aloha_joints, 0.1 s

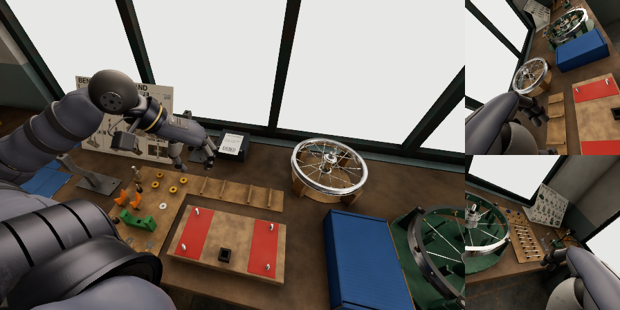R joints 117 135 -100 138 62 -66 28, 304 -519 247, 19 -8 -98, 89 -40 21, 85, tips 15 -3 124, 23 97 125, 6 97 125, -10 40 66, -22 39 59. L joints -30 70 50 140 97 -77 -6, 337 301 262, 1 -2 -100, -72 69 -2, 39, tips 15 -20 124, 24 -73 125, 6 -74 125, -10 -40 65, -21 -39 59. Torso joints 664. Base. Head 34 45. Camera 117 46 627, 58 39 -71, 56 -83 0
[-0.515, 1.225, 0.865, 2.435, 1.692, -1.341, -0.106, 0.40, 0.015, -0.020, 0.124, 0.024, -0.073, 0.125, 0.006, -0.074, 0.125, -0.010, -0.040, 0.065, -0.021, -0.039, 0.059, 2.045, 2.359, -1.752, 2.402, 1.074, -1.159, 0.495, 0.88, 0.015, -0.003, 0.124, 0.023, 0.097, 0.125, 0.006, 0.097, 0.125, -0.010, 0.040, 0.066, -0.022, 0.039, 0.059, 0.664, 0.000, 0.000, 0.000, 0.593, 0.794]

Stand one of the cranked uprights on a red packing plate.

[-0.536, 1.040, 1.034, 2.412, 1.659, -1.537, -0.137, 0.43, 0.015, -0.018, 0.124, 0.024, -0.074, 0.125, 0.006, -0.075, 0.125, -0.010, -0.040, 0.066, -0.021, -0.039, 0.060, 2.044, 2.359, -1.753, 2.404, 1.071, -1.158, 0.497, 0.89, 0.015, -0.003, 0.124, 0.023, 0.097, 0.125, 0.006, 0.097, 0.125, -0.010, 0.040, 0.065, -0.021, 0.039, 0.059, 0.664, 0.000, 0.000, 0.000, 0.593, 0.794]
